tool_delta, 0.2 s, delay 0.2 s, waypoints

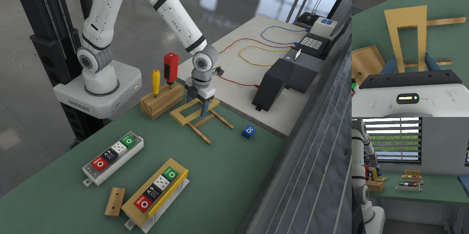R 121 577 608, 0 100 1, 63 1 -77, 73. Camera 631, 5 72 69, 100 -7 0

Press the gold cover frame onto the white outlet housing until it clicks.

R400496469500499501490
